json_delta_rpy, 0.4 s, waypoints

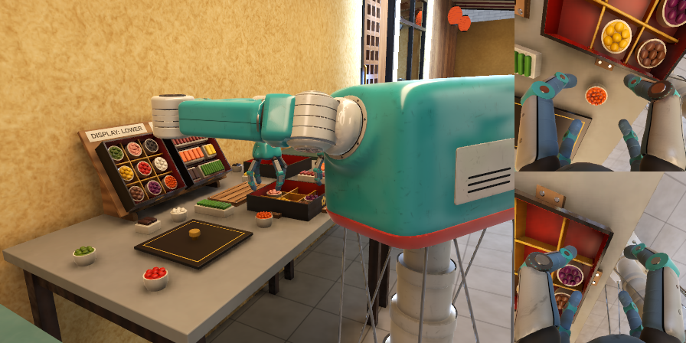R 395 -33 867, 0 -1 -100, -99 -10 0, 80, tips 0 -47 123, 47 0 123, 0 46 123, -46 0 123. L 384 197 894, -1 0 -100, 11 -99 0, 80, tips 0 47 123, 46 0 123, 0 -46 123, -46 0 123. Base. Camera -535 688 1188, 87 -43 -24, -45 -89 -4

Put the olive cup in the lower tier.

{"right": {"position": {"x": -0.1, "y": 0.0, "z": 0.0}, "thumb": {"thumb_x": 0.0, "thumb_y": -0.3, "thumb_z": 0.0}, "index": {"index_x": -0.2, "index_y": 0.0, "index_z": 0.0}, "middle": {"middle_x": 0.0, "middle_y": 0.4, "middle_z": 0.0}, "ring": {"ring_x": 0.6, "ring_y": 0.0, "ring_z": 0.1}}, "left": {"position": {"x": -0.9, "y": 20.8, "z": 23.6}, "rotation": {"roll": 0.0, "pitch": 0.1, "yaw": 3.8}, "grip": 0.70, "thumb": {"thumb_x": 0.0, "thumb_y": 4.0, "thumb_z": 0.0}, "index": {"index_x": 5.0, "index_y": 0.0, "index_z": 0.0}, "middle": {"middle_x": 0.0, "middle_y": -5.0, "middle_z": 0.0}, "ring": {"ring_x": -5.0, "ring_y": 0.0, "ring_z": 0.0}}, "base": {"forward": -1.5, "left": -0.1, "turn_left": 0.1}}
